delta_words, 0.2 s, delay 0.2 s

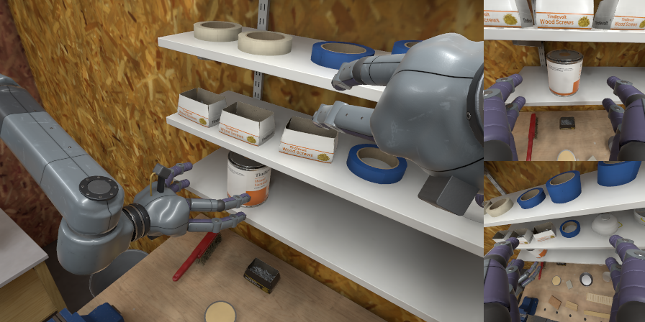R 176 140 264, 26 53 81, 87 24 -44, 151, tips 22 -87 176, 22 87 176, -22 87 176, -22 -87 176. L -50 417 509, 61 24 75, 78 0 -63, 146, tips 22 83 176, 22 -82 176, -22 -83 176, -22 83 176. Camera 1800, 2 55 83, 100 -4 0

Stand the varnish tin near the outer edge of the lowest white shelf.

R right 0 L right 1 down 1 away 1 tipaway 0 close 1t500499500i500500500m500500500r500500500
